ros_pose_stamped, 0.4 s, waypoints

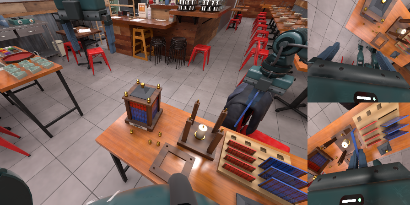R 520 -281 331, 0 0 -100, -59 -81 0, 5. L 476 263 510, 0 0 -100, 0 -100 0, 110. Base. Camera 112 14 642, 74 13 -66, 17 -99 0
right_pose: {position: {x: 0.5200, y: -0.2814, z: 0.3309}, orientation: {x: 0.951, y: -0.308, z: 0.001, w: 0.000}}
right_gripper: {position: 0.0049}
left_pose: {position: {x: 0.4763, y: 0.2630, z: 0.5103}, orientation: {x: 1.000, y: 0.000, z: 0.000, w: 0.000}}
left_gripper: {position: 0.1100}
base: {forward: 0.0000, left: 0.0000, turn_left: 0.000}

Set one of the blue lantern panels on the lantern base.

right_pose: {position: {x: 0.5313, y: -0.2410, z: 0.3377}, orientation: {x: 0.982, y: -0.189, z: 0.002, w: 0.001}}
right_gripper: {position: 0.0000}
left_pose: {position: {x: 0.4763, y: 0.2630, z: 0.5101}, orientation: {x: 1.000, y: 0.000, z: 0.000, w: 0.000}}
base: {forward: -0.0002, left: -0.0001, turn_left: 0.000}
